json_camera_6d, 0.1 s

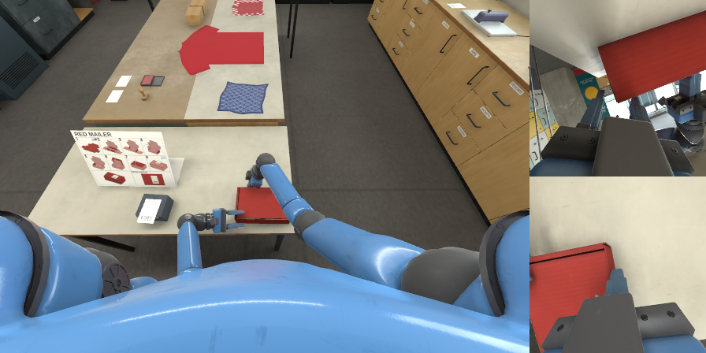R -72 46 949, -34 46 82, 2 -87 50, 0. L -106 188 856, 91 1 41, 1 -100 0, 46. Base. Head 0 60. Camera 1719, 0 -50 -87
{"right": {"position": [-0.072, 0.046, 0.949], "rotation": [-0.941, -0.186, -0.283, 0.022, -0.868, 0.496], "gripper": 0.000}, "left": {"position": [-0.106, 0.188, 0.856], "rotation": [-0.414, -0.006, 0.910, 0.008, -1.000, -0.003], "gripper": 0.046}, "base": [0.000, 0.000, 0.000], "head": [-0.001, 1.049]}

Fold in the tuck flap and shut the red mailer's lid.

{"right": {"position": [-0.072, 0.046, 0.949], "rotation": [-0.941, -0.186, -0.283, 0.022, -0.868, 0.497], "gripper": 0.000}, "left": {"position": [-0.106, 0.192, 0.862], "rotation": [-0.418, -0.003, 0.908, 0.010, -1.000, 0.001], "gripper": 0.046}, "base": [0.000, 0.000, 0.000], "head": [-0.001, 1.049]}
